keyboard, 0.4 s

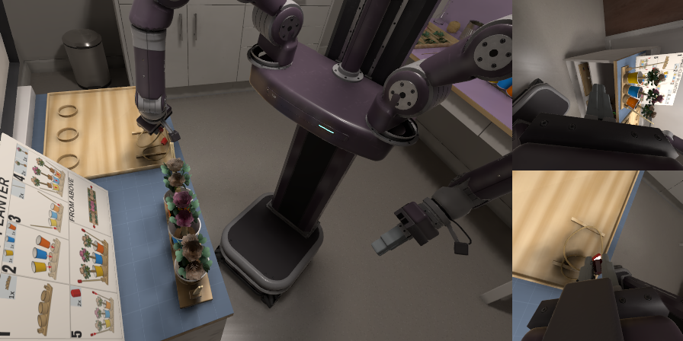R -218 665 727, -12 86 50, 54 -36 76, 18. L 376 582 314, -65 70 -29, -74 -67 4, 0. Base. Camera 762, 11 75 66, 99 -15 0

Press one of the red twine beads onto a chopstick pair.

R> d20 r20 s16 i1 q29 l8 x18
